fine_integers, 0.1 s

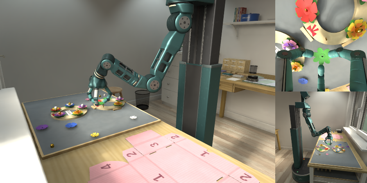R 468 -188 58, 1 1 -100, -40 92 0, 45, tips 0 -31 137, 26 15 137, -27 16 136. Base. Camera 892 741 416, -57 -77 -28, -81 59 0
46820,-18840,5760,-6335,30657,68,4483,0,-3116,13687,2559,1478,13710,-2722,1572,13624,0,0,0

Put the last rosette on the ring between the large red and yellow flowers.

43958,-20925,6152,-5281,30976,17,2994,0,-2928,13612,2327,1317,13598,-2517,1426,13516,0,0,0
